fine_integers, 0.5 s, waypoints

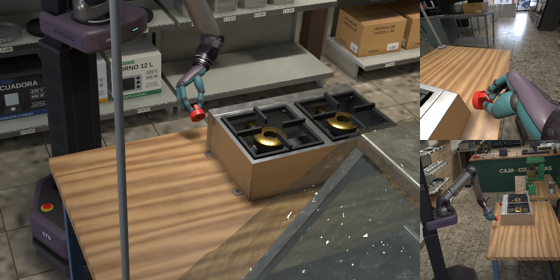R 508 0 101, 57 -28 -78, -46 -89 -1, 10, tips 16 36 124, 21 60 125, 4 60 125, -13 55 121, -28 57 109. Base. Camera 1596 -1296 1126, -51 65 -56, 77 64 4
50771,-33,10144,27478,-6702,9811,970,1560,3569,12412,2112,6033,12524,401,6044,12539,-1280,5480,12147,-2775,5725,10939,0,0,0

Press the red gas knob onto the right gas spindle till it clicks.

54217,12095,8936,24467,-5703,14706,0,1639,4541,12115,2032,5410,12324,456,5754,12390,-1280,5474,12149,-2769,5731,10938,-2,-2,0
